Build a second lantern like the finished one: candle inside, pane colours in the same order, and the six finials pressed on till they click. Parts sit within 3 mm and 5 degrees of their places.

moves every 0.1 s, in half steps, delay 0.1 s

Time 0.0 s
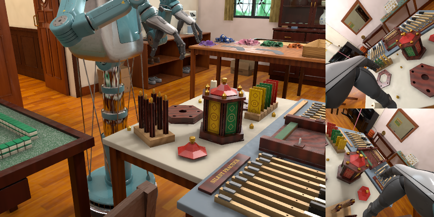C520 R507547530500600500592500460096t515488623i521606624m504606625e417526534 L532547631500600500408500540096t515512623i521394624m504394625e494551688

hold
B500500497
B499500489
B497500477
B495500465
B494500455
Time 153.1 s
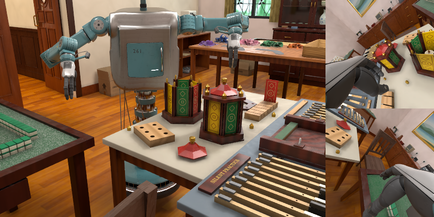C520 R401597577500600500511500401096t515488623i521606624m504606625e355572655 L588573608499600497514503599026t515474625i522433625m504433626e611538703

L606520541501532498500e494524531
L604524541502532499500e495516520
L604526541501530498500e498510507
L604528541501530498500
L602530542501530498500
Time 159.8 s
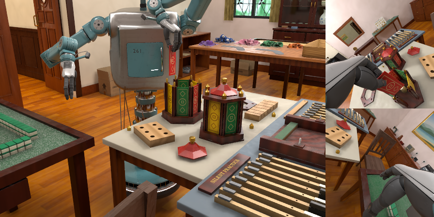C520 R401597577500600500511500401096t515488623i521606624m504606625e355572655 L513555607501599489417507556000t516459625i521445625m504446626e558484641

hold
hold
hold
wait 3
L498502501500504500500
L497504503500510500500
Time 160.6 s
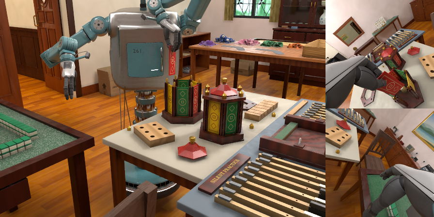C520 R401597577500600500511500401096t515488623i521606624m504606625e355572655 L513555607501599489418507556000t516459625i521445625m504446626e558484642

L497504503499512498500
L497502503499510498500
L496500501500506500500
L498502501500504500500
L500510500
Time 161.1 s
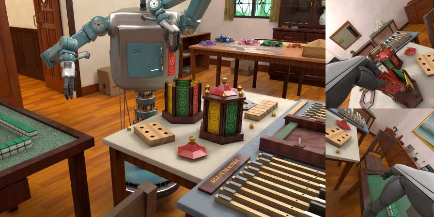C520 R401597577500600500511500401096t515488623i521606624m504606625e355572655 L512555607501599489422508563000t516459625i521445625m504446626e558484642

L500520500
L498524501
L500522500
L500518500
L500514500
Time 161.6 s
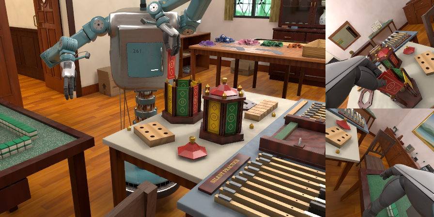C520 R401597577500600500511500401096t515488623i521606624m504606625e355572655 L512560607501599489423508563000t516459625i521445625m504446626e557486639

L500508500
hold
L503502503
L503504505
L503504503
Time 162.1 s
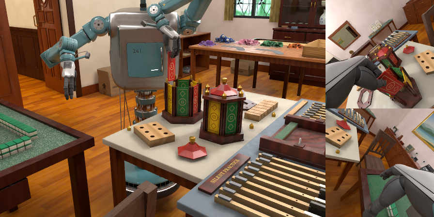C520 R401597577500600500511500401096t515488623i521606624m504606625e355572655 L512562608501599489423508563000t516459625i521445625m504446626e557487639

hold
L499504498502500499500
L498506494504500499500
L497510488508500498500
L496510486512500499500
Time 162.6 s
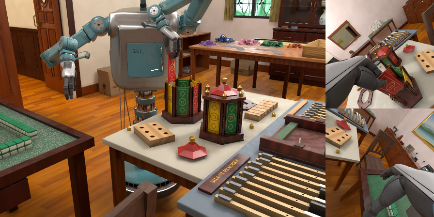C520 R401597577500600500511500401096t515488623i521606624m504606625e355572655 L512563607501600490423507563000t516459625i521445625m504446626e557488638

L496510485512500499500
L496508485512500497500
L497506490
hold
hold
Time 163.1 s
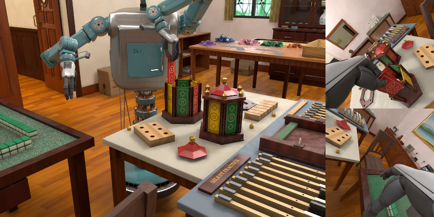C520 R401597577500600500511500401096t515488623i521606624m504606625e355572655 L512565604503600499423503564000t516459625i521445625m504446626e556490636

hold
L498514501t501493498i500504499m500503498
L498532501t501494498i500503499e491510490
L500554500t501495499m500502499e487520481
L500568500t500496499i499503499e483530474
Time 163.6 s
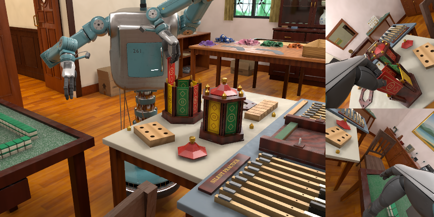C520 R401597577500600500511500401096t515488623i521606624m504606625e355572655 L512570604503600499423503564000t516460625i522445625m504446625e554492633

L500576500e485546467
L500578500i500502499e494564462
L500576500e499572463
L500572500t500496499i500502499e502578467
L501558502e504562476
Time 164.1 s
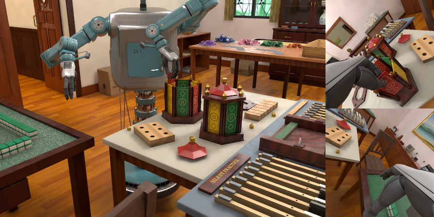C520 R401597577500600500511500401096t515488623i521606624m504606625e355572655 L511589604503600499423503564000t516460625i522445625m504446626e553508624

L501542502e496540485
L500522500e494514493
L500508500
hold
hold
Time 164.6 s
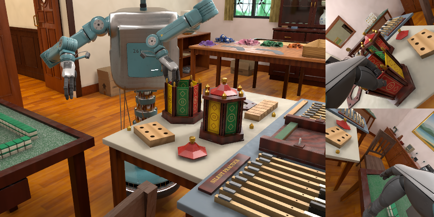C520 R401597577500600500511500401096t515488623i521606624m504606625e355572655 L512597604503600499423503564000t516460625i521445625m504446626e552513622

L500500500t500497499m500501500
L500498500t500499500i500501500
Lt500501500i500499500m500499500
Lt500501500i500498500m500499500
Lt500502500i500498500m500498500
Lt500503500i500497500m500497500
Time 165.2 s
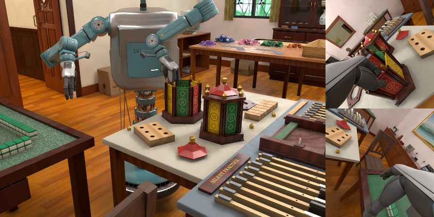C520 R401597577500600500511500401096t515488623i521606624m504606625e355572655 L512597604503600499423503564003t516461625i521443625m504445626e552513623

Lt500507500i500494500m500494500
Lt500508499i500494500m500493499
Lt499506499i500496500
Li500499500
Lt499501500
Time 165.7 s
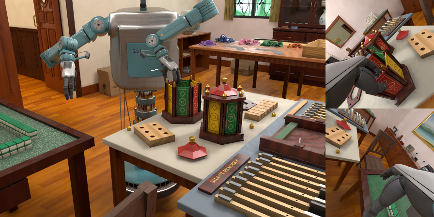C520 R401597577500600500511500401096t515488623i521606624m504606625e355572655 L512597604503600499423503564017t515469624i521437625m504438625e552513623

L500490500
L500470500
L500442500
L500418500
L500402500
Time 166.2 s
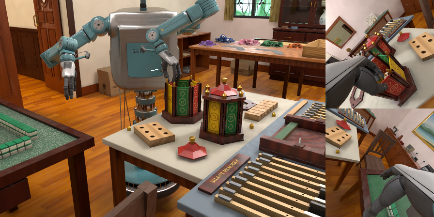C520 R401597577500600500511500401096t515488623i521606624m504606625e355572655 L512586604503600499423503564018t515470625i521437625m504437625e555507625

L500396500e515440535
L500396500e513444536
L500400500e507438542
L500416500e501438543
L500436500e498456533
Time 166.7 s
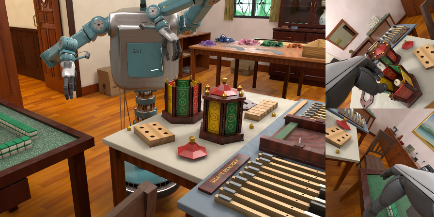C520 R401597577500600500511500401096t515488623i521606624m504606625e355572655 L512560604503600499423503564018t515470625i521437625m504437625e558491636

L500462500e501478518
L499484498
hold
hold
hold
B500500501
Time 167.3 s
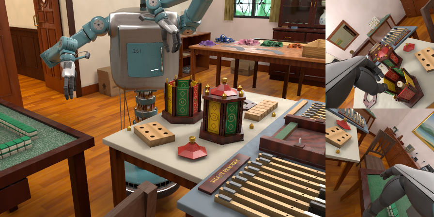C520 R401597577500600500511500401096t515488623i521606624m504606625e355572655 L511555604503600499423503564018t515470625i521437625m504437625e558488638

B502497508
B506491521
B510484536
B513479549
B516474559
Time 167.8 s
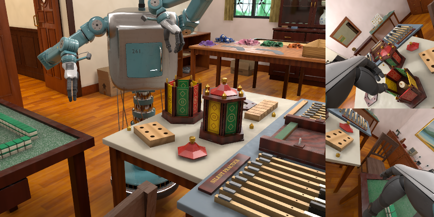C520 R408597566500600500521500402096t515488623i521606624m504606625e355572639 L516555604503600499417503556018t515470625i521437625m504437625e559488642

B518471566
B520470571
B520470573
B520470570
B518472564
